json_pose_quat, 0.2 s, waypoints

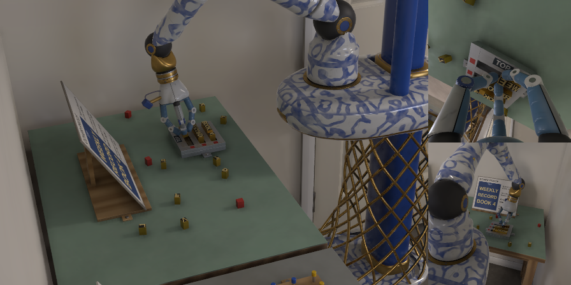R 475 -94 46, -15 22 -96, -12 -97 -20, 13, tips 0 -11 144, 14 6 146, -15 6 146. Base. Camera 899 1587 990, -25 -83 -50, -95 32 -5
{"arm": {"position": [0.475, -0.094, 0.046], "rotation": [0.107, -0.990, 0.050, 0.080], "gripper": 0.013, "thumb": [0.000, -0.011, 0.144], "index": [0.014, 0.006, 0.146], "middle": [-0.015, 0.006, 0.146]}, "base": [0.000, 0.000, 0.000]}

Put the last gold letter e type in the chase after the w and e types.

{"arm": {"position": [0.471, -0.093, 0.043], "rotation": [0.088, -0.995, 0.045, 0.022], "gripper": 0.000, "thumb": [0.000, -0.012, 0.145], "index": [0.009, 0.005, 0.144], "middle": [-0.010, 0.006, 0.144]}}
